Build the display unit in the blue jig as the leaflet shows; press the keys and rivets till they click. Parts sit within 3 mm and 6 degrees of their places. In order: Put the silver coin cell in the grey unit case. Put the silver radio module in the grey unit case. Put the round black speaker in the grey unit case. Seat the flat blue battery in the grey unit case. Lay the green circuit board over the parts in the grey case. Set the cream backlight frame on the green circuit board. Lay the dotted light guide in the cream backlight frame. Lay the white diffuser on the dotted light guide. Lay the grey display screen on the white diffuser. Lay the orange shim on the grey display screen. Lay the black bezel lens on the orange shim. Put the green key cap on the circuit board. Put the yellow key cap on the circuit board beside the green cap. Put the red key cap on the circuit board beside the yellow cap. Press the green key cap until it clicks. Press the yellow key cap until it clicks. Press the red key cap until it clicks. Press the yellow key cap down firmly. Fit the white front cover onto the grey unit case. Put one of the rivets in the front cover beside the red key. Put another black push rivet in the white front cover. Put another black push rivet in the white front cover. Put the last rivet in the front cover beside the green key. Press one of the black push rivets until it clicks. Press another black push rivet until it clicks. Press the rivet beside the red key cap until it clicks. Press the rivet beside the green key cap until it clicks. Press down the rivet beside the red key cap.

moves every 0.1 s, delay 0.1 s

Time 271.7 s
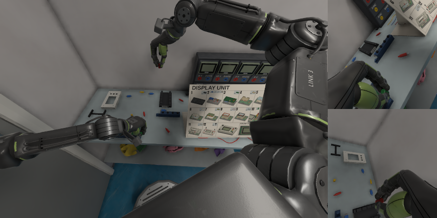C550 R492561368500600500426500567004t515537625i524553625m506557626r490543556l478542551e581525322 L468625316501600502444502417004t515463624i523447625m506442625r490457556l478458551e387562259 E475549

L483507511501517499500
L483508512502516499500
L483509512502515500500
L484511510501509500500
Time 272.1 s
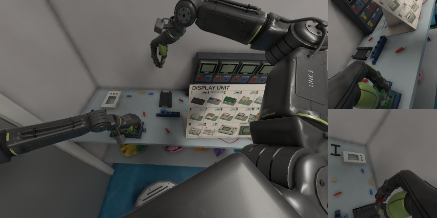C550 R492561368500600500426500567004t515537625i524553625m506557626r490543556l478542551e581525322 L461628321502600503428504431004t514463624i523448625m506442625r490457556l478458551e386558258 E475549

L488512508501504500500
L493508503t499491497i500501500
Lt499492497m500506497
hold
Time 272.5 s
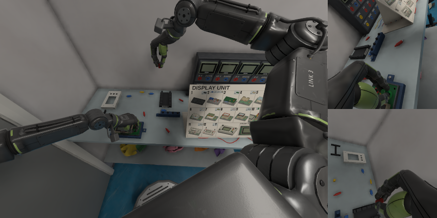C550 R492561368500600500426500567004t515537625i524553625m506557626r490543556l478542551e581525321 L457633324502600504423504436004t514463624i523447625m506442625r490457556l478458551e386559258 E475549

Li500501500l500500501
Lt499492498
hold
L500500500
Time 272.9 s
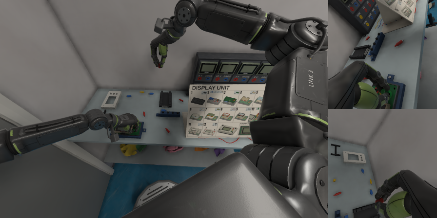C550 R492561368500600500426500567004t515537625i524553625m506557626r490543556l478542551e581525321 L457633324502600504423504436004t514464624i524447625m506442625r490457556l478458551e386559258 E475549

L500501501500501500500
L500502501
L500502501e503498504
L500501500e502498503
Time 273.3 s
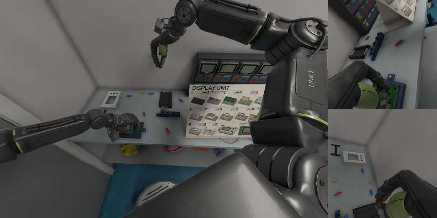C550 R492561368500600500426500567004t515537625i524553625m506557626r490543556l478542551e581525321 L457634325502600504423504437004t514463624i524447625m506442625r490457556l478458551e387559259 E475549

L500500500
L500501499
L500503499
hold
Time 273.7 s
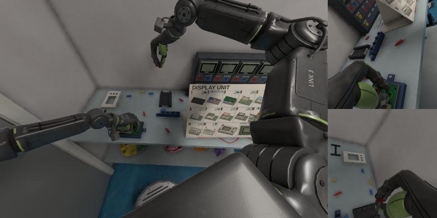C550 R492561368500600500426500567004t515537625i524553625m506557626r490543556l478542551e581525322 L457634326502600504423504437004t514463624i524447625m506442625r490457556l478458551e387559260 E475549

Lt500490497i499502499m500507498l501500500
Lt500489496m500507497
Lt500488496m499508497
hold
